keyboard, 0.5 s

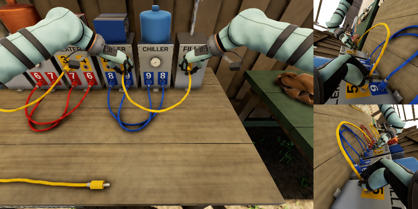R 119 270 437, -4 93 38, -99 -7 7, 7, tips 14 28 104, 20 44 106, 4 50 105. L -121 272 431, 8 94 34, -100 7 3, 6, tips 10 -28 104, 15 -45 106, 3 -49 105. Base. Head 0 27. Camera 389, 0 71 70, 100 0 0

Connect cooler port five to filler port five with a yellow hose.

R> a1 f1 w3 x7 L> a1 w2 x6
